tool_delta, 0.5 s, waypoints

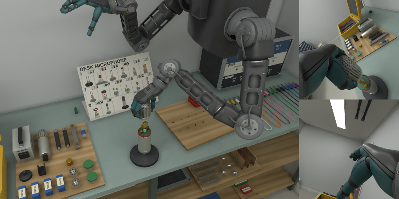R -251 380 926, -57 57 -59, -59 -79 -19, 96, tips 15 -12 123, 21 106 124, 4 106 125, -13 107 122. L -10 729 844, -1 100 0, 91 1 41, 51, tips 15 -15 124, 22 -81 125, 3 -80 125, -12 -74 122. Base. Camera 1009, 1 62 78, 100 -2 0

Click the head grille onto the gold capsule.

R500500500500499500500t500500500 L495502520500501500485t503464489i499523495m501515497r500500500 B500500500
